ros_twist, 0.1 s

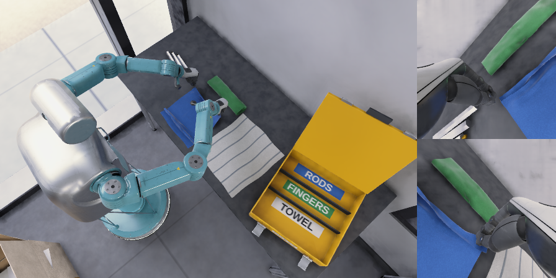R 666 -109 48, 0 -1 -100, 99 10 0, 0, tips 15 39 125, 21 46 124, 8 49 126. L 667 118 47, 0 0 -100, -99 12 0, 0, tips 14 -45 125, 21 -49 125, 5 -45 125. Base. Camera 230 -642 1339, 21 33 -92, 77 -63 -4

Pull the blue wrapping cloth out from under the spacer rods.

right_twist: {linear: {x: 0.060, y: 0.001, z: -0.061}, angular: {x: 0.00, y: 0.00, z: 0.00}}
right_gripper: {position: 0.000}
right_thumb: {thumb_x: 0.000, thumb_y: 0.000, thumb_z: 0.000}
right_index: {index_x: 0.000, index_y: 0.000, index_z: 0.000}
right_middle: {middle_x: 0.000, middle_y: 0.000, middle_z: 0.000}
left_twist: {linear: {x: 0.062, y: 0.000, z: -0.063}, angular: {x: 0.00, y: 0.00, z: 0.00}}
left_gripper: {position: 0.000}
left_thumb: {thumb_x: -0.036, thumb_y: 0.341, thumb_z: 0.144}
left_index: {index_x: 0.029, index_y: -0.225, index_z: 0.112}
left_middle: {middle_x: -0.011, middle_y: -0.141, middle_z: 0.057}
cmd_vel: {linear: {x: 0.000, y: 0.000}, angular: {z: 0.00}}
